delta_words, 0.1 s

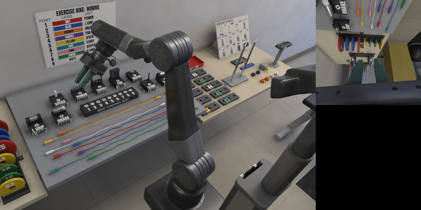R -245 671 823, -52 70 -48, 71 5 -70, 23. Base. Camera 974, 8 68 73, 99 -12 0

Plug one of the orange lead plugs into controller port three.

R left 54 up 4 near 2 tipnear 4 cw 6 tipleft 1 close 2 B500500500
